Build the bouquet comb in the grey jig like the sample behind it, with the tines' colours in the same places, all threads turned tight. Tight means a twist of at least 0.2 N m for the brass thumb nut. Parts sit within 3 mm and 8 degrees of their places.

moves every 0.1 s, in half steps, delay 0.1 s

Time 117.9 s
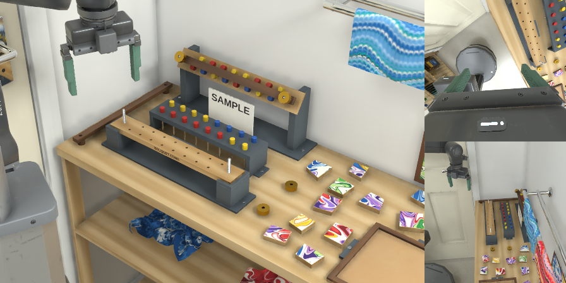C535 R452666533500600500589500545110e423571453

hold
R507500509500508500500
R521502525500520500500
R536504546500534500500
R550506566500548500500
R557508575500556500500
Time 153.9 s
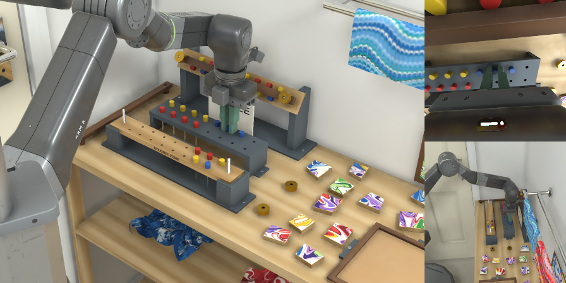C535 R511722579500600500579500439010e461618516

R501494498
R501476498
R499454497
R499432497
R499420497
R496432494
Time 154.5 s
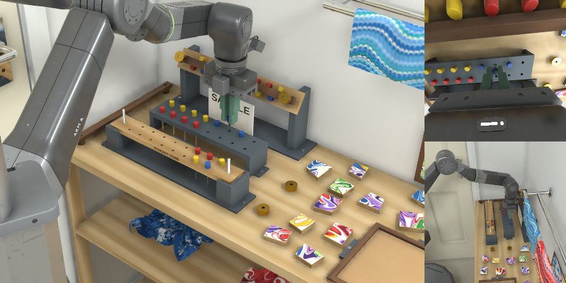C535 R511713580500600500579500439010e460614513

R488456487
R471476468
R454486446
R442492433
R434496426
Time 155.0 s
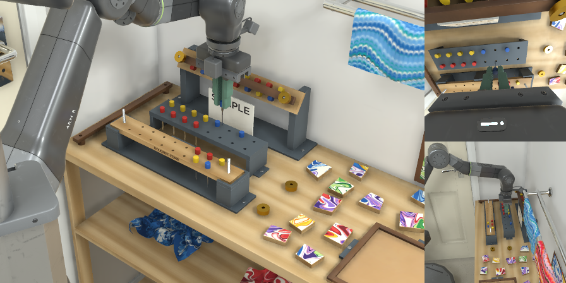C535 R505702573500600500579500439010e455604506

R431498423500500500500
R434498426
R450500445
R470504465
R487504482
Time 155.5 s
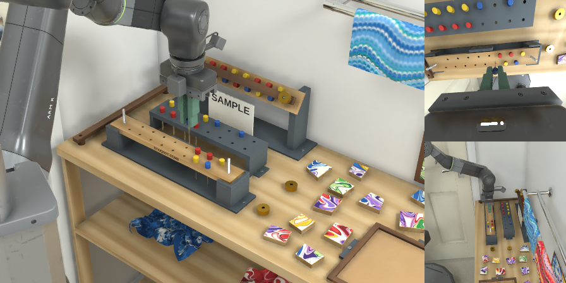C535 R489702555500600500579500439010e445590493

hold
hold
R498498499
R498500499
R499510497
R497524497
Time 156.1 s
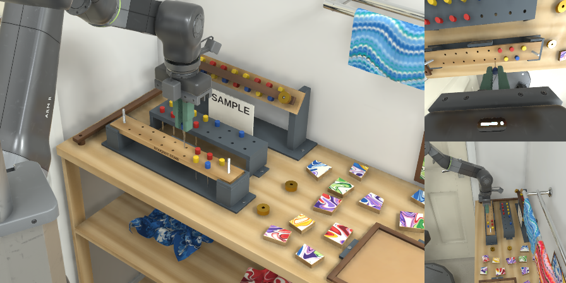C535 R487703553500600500579500439010e444589492

R498536499
R498542499
R499546497
R499548497
R499544497
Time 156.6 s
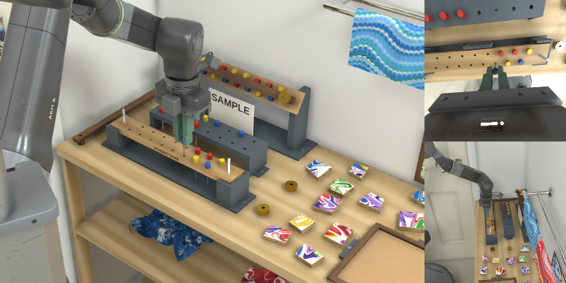C535 R487713553500600500579500439010e446593497

R500532500
R500516500
hold
R499498497
hold
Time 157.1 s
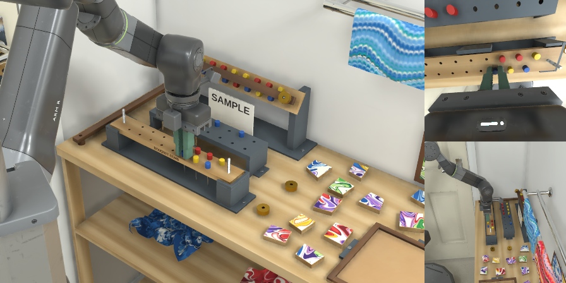C535 R487720553500600500579500439010e447596500

R499498497500500500510
R499498497500500500509
hold
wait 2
R498484499
R499470502
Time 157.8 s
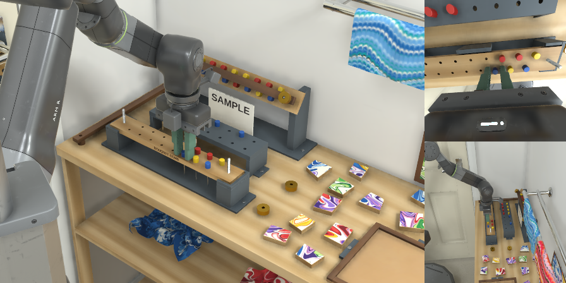C535 R487720553500600500579500439019e447596500

R506470519
R512480541
R519490569
R525496593
R528500602
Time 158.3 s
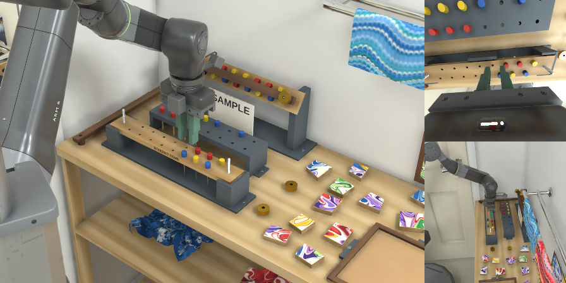C535 R490714562500600500579500439019e448598503

R528500602
R525502586
R520508567
R512512543
R505518521
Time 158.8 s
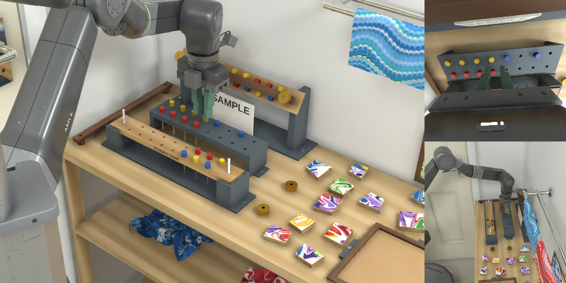C535 R497716587500600499579500439019e452615517

R502522505
R500526500
R501518498
hold
hold
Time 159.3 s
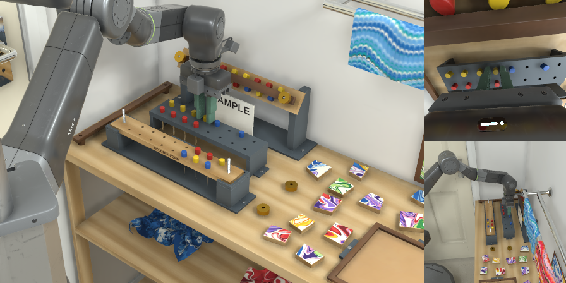C535 R497722590500600500579500439019e453620521

hold
hold
hold
R499498497500500500480
hold
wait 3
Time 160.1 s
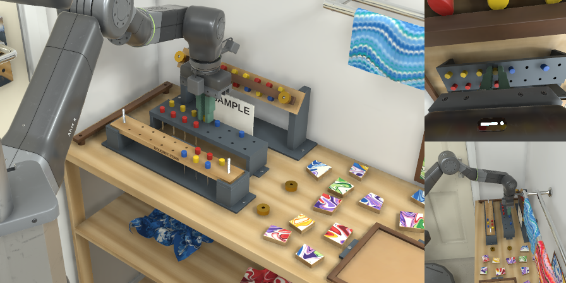C535 R498722590500600500579500439010e453620520

hold
R499486497
R499464497
R499442497
R499424497
R500424496
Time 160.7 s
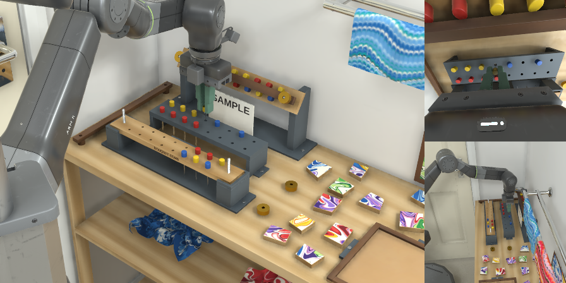C535 R497713590500600500579500439010e452617519

R497444490
R492468476
R483482453
R478488434
R474492420
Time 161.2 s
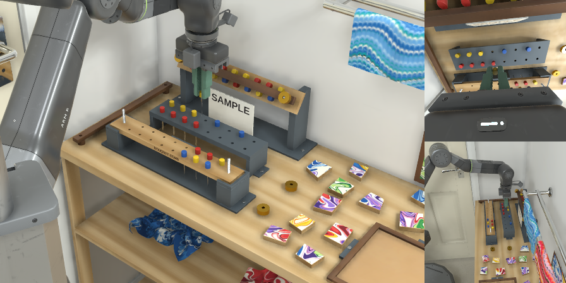C535 R495702583500600500579500439010e450608512

R474496416
R472498415500500500500
R476500427
R483502449
R491504473
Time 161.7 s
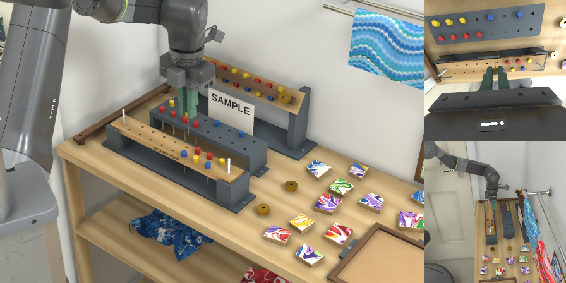C535 R488702563500600500579500439010e445594498

R495502490
hold
R499498497
hold
R499504497
R498518499
R498530499
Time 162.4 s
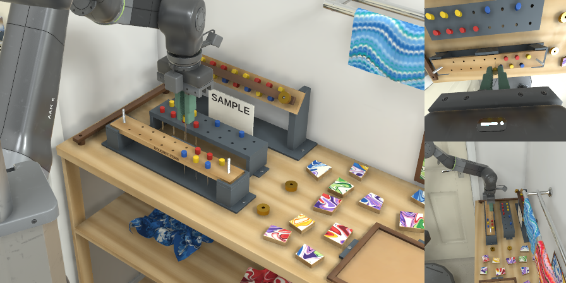C535 R488703560500600500579500439010e445593497

R499538497
R501544498
R501548498
R499546497
R499538497
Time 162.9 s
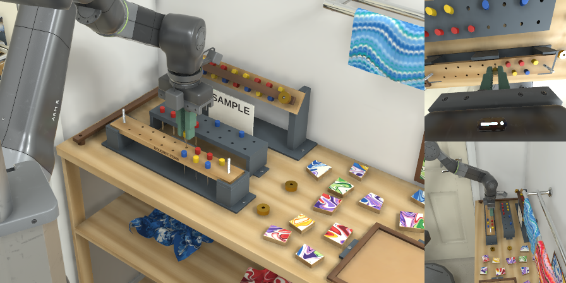C535 R488714561500600500579500439010e447597502

R499524497
R499510497
hold
hold
R498498499500500500510
R498498499500500500509
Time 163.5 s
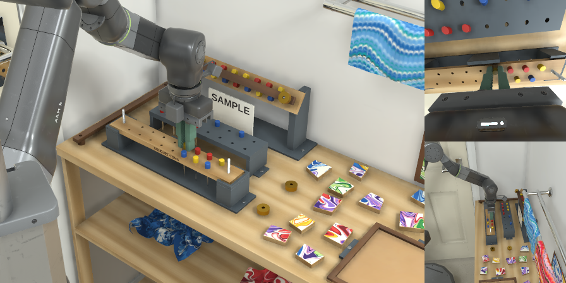C535 R488720561500600500579500439010e448599504

hold
hold
hold
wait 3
R499482497
R500468500
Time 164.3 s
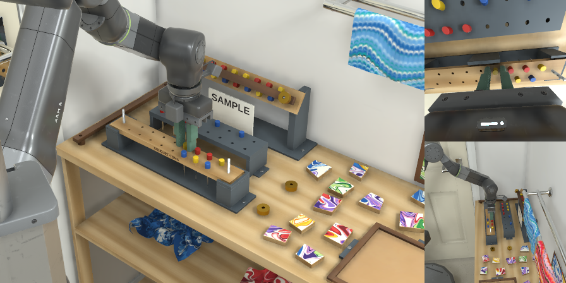C535 R488720561500600500579500439019e448600504

R504470517
R509482540
R512490564
R515496580
R512504575
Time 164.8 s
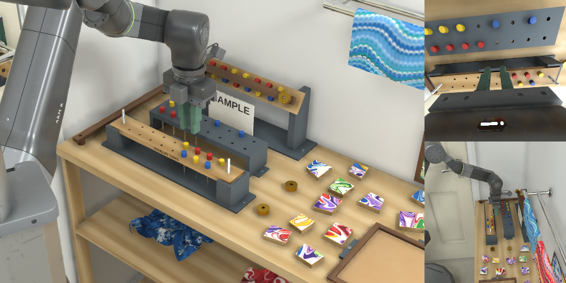C535 R490714571500600500579500439019e448602506

R510510559
R506514534
R503518516
R500522504
R500526500
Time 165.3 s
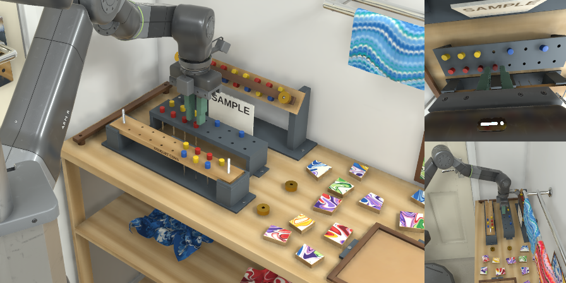C535 R492718583500600500579500439019e450612515

R501516498
hold
R499498497
hold
R499498497500500500480
hold
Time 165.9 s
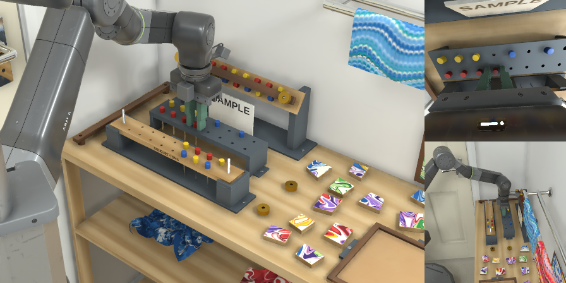C535 R492722583500600500579500439019e450614517

hold
hold
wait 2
R499494497
R499474497
R499452497
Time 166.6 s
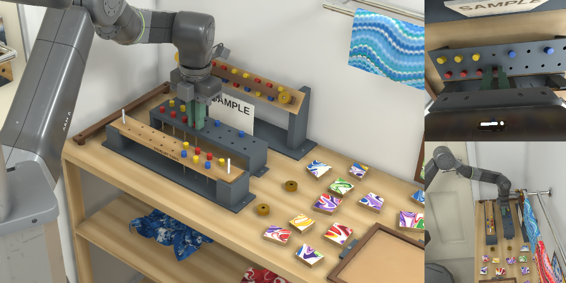C535 R492721583500600500579500439010e450614517

R499430497
R499420497
R498434495
R494458487
R485478467
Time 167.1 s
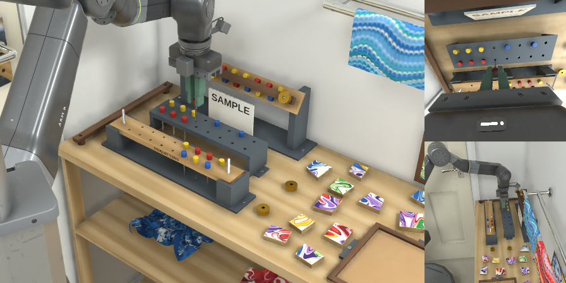C535 R492705583500600500579500439010e448607511

R477486449
R470490433
R467496428
R468498426
R469500429500500500500
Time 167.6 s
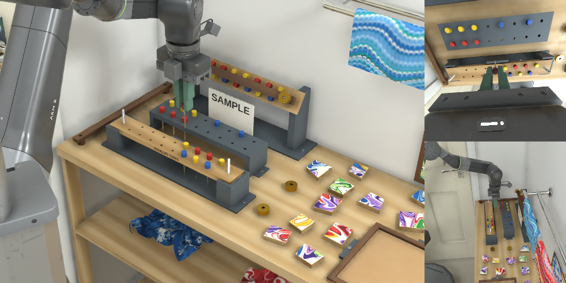C535 R486702569500600500579500439010e444596501

R475502446
R484502468
R494502487
hold
hold
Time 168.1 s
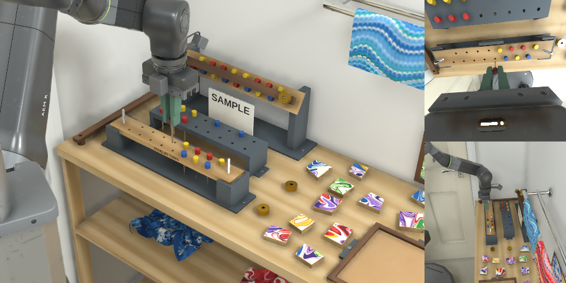C535 R480703558500600500579500439010e441590494

hold
R499512497
R499528497
R498538499
R498542499
R499546497
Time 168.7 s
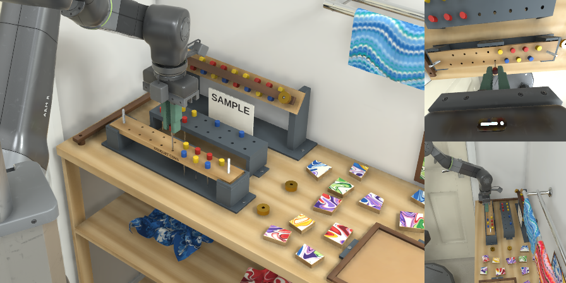C535 R481708558500600500579500439010e442592496

R499548497
R501540498
R499530497
R499516497
hold
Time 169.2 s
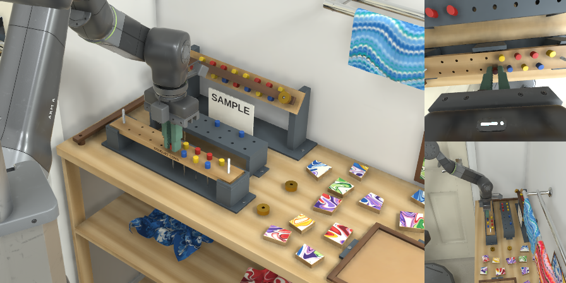C535 R481719558500600500579500439010e444596502

hold
R499498497500500500510
R499498497500500500509
hold
hold
R501496498
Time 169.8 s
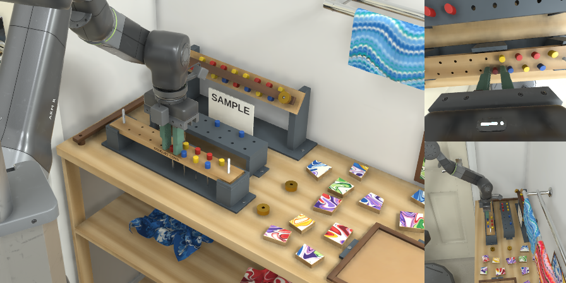C535 R480720558500600500579500439020e444597502

R501482498
R499470502
R503472520
R511480545
R521490574
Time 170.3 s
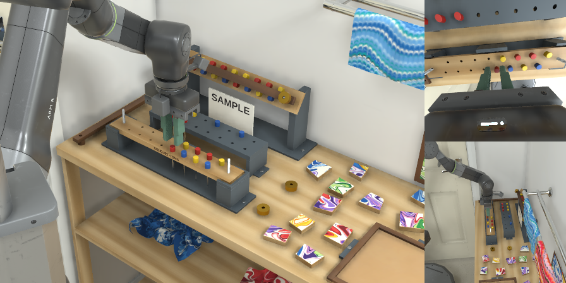C535 R481715561500600500579500439019e443596501

R526496595
R527500604
R526500602
R523504588
R518508566
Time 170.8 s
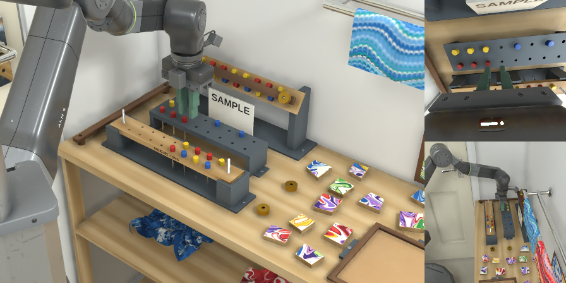C535 R489715587500600499579500439019e447610515

R511512540
R504518518
R502522507
R500526500
R499516497
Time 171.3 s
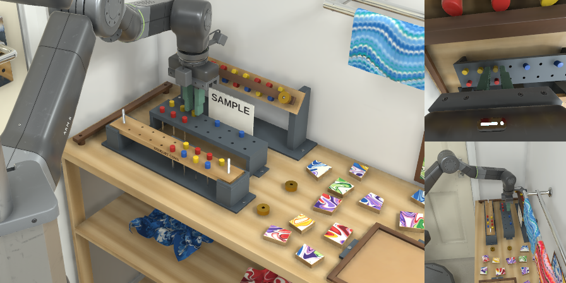C535 R491720595500600500579500439019e449621522

hold
hold
hold
R501498498500500500480
hold
hold
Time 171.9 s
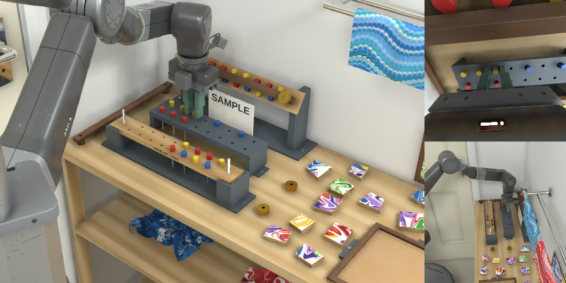C535 R491722595500600500579500439019e449622523

hold
hold
hold
R499494497
R499474497
R499450497
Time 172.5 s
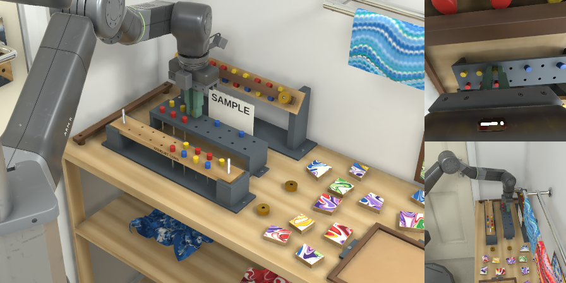C535 R491721595500600500579500439010e450622523

R499428497
R499420497
R498436495
R495460485
R489476462
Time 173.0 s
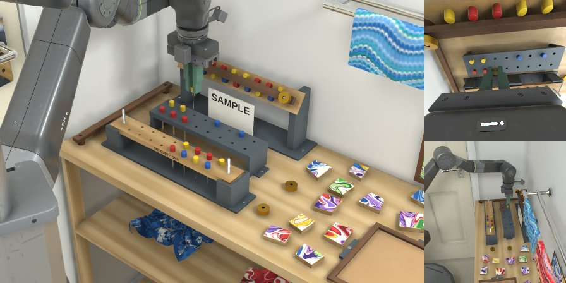C535 R491704594500600500579500439010e448615518

R480484439
R476490423
R474496416
R473498413
R475500418
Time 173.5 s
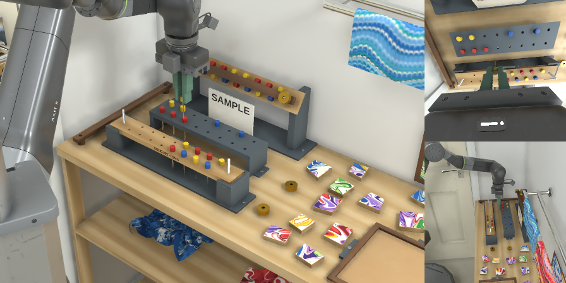C535 R485702577500600500579500439010e444601507

R480502439500500500500
R488504463
R494502483
hold
hold
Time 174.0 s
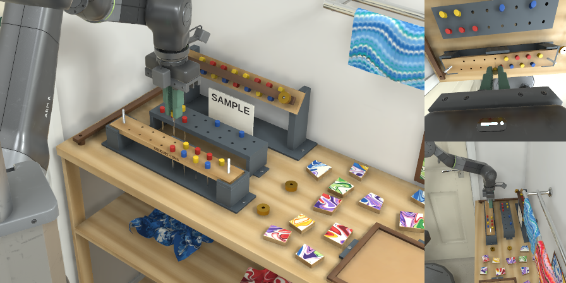C535 R481703565500600500579500439010e442593498

hold
R501512498
R501528498
R498538499
R498542499
R499546497
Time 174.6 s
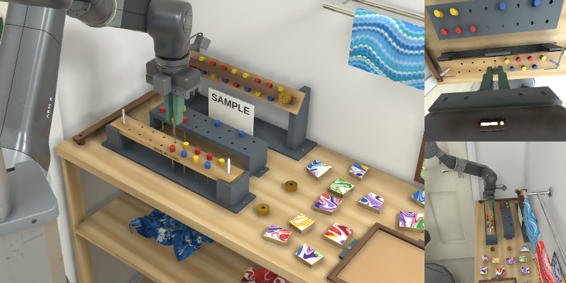C535 R481708565500600500579500439010e442595501

R500548496
R499542497
R500530500
R499516497
hold
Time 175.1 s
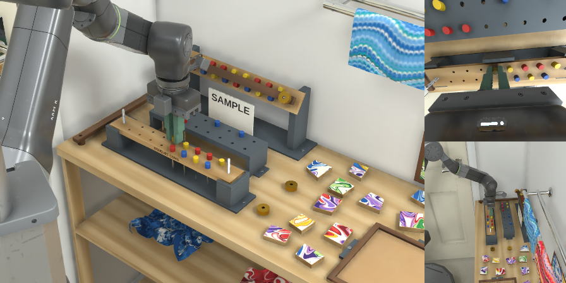C535 R481720566500600500579500439010e444600506

hold
R499498497500500500510
R499498497500500500509
hold
hold
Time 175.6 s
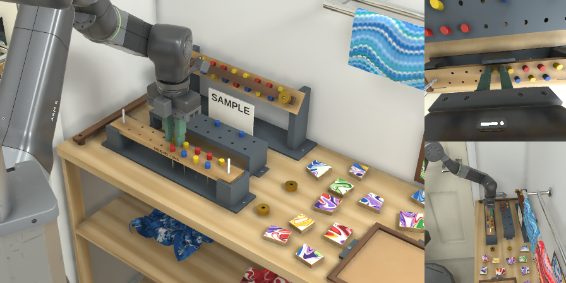C535 R481720565500600500579500439020e444600506

hold
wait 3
R499482497
R502468501
R514470509
R528482521
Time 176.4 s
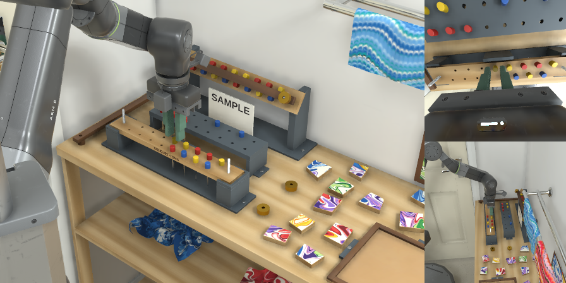C535 R482716566500600500579500439019e444599505

R546492536
R559496548
R563498554
R561500553
R554504544
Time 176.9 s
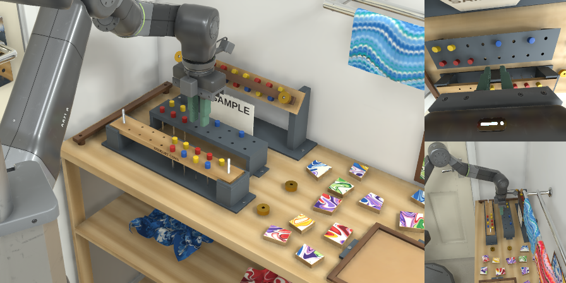C535 R496715578500600500579500439019e451607511

R541508532
R525512520
R512518509
R504524501
R501526498
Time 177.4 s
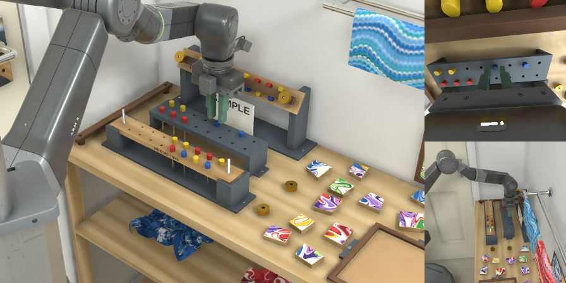C535 R504719585500600500579500439019e456617517

R499516497
hold
hold
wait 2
R498498499500500500480
hold
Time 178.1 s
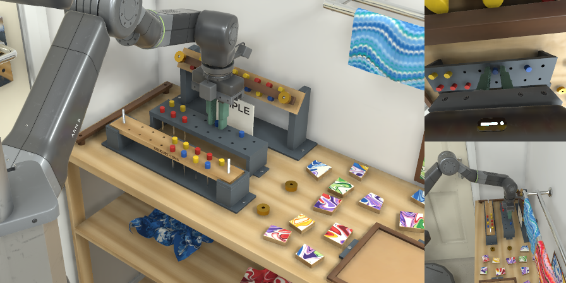C535 R504722585500600500579500439019e457619518

hold
hold
hold
hold
R501494498
R501474498
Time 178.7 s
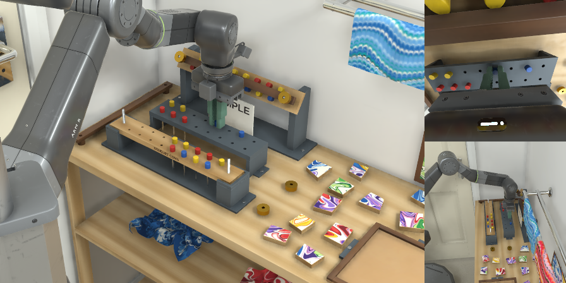C535 R504722585500600500579500439010e457619518

R499450497
R499428497
R499420497
R494436493
R486460486
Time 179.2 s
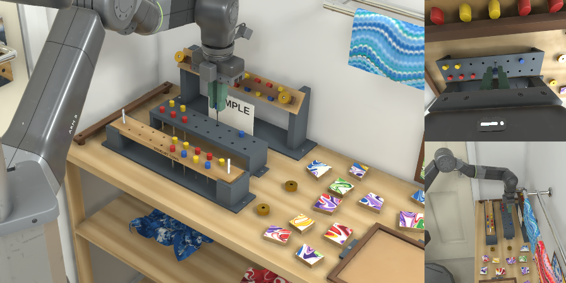C535 R504708585500600500579500439010e455613514

R464476471
R440484454
R424492442
R417496437
R417498437
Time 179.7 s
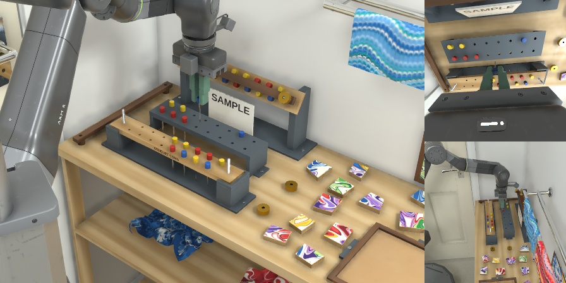C535 R492702576500600500579500439010e448601506

R420498440
R440502454
R464504471
R483502487
hold
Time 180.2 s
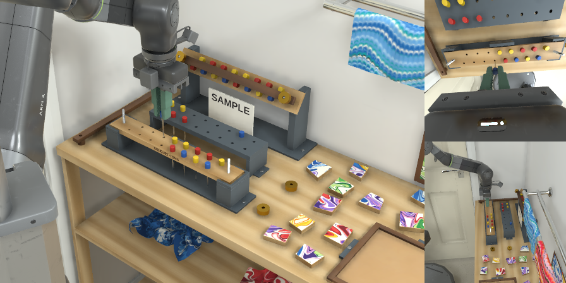C535 R475703563500600500579500439010e438591496

R499498497
hold
R501502498
R501512498
R499526497
R499536497
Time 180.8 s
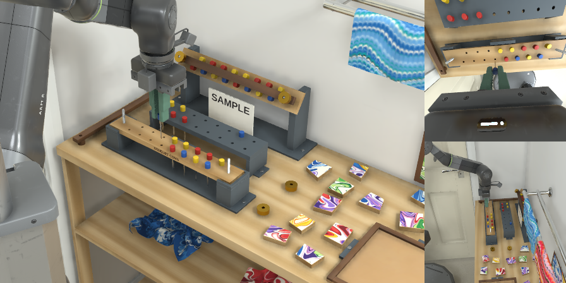C535 R474704563500600500579500439010e438591497

R499542497
R499548497
R499548497
R499540497
R499530497
